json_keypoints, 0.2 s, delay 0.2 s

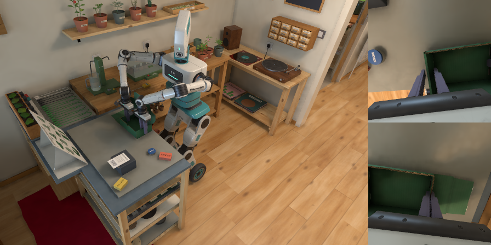R 484 -135 29, 0 0 -100, 3 -100 0, 2. L 479 74 50, 0 4 -100, 3 -100 -4, 28. Base. Camera 1265 1284 1307, -54 -55 -63, -74 67 5
{"right": {"points": [483.9, -134.6, 148.8, 483.9, -123.9, 28.7, 484.5, -146.4, 28.8]}, "left": {"points": [479.0, 69.4, 169.5, 479.2, 50.3, 48.6, 477.9, 98.5, 50.6]}, "base": [0.0, 0.0, 0.000]}

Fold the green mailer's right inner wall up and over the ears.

{"right": {"points": [484.2, -135.4, 148.9, 483.7, -125.3, 29.0, 484.3, -145.3, 28.9]}, "left": {"points": [478.0, 67.1, 166.0, 478.3, 65.8, 45.6, 477.7, 86.0, 47.1]}}
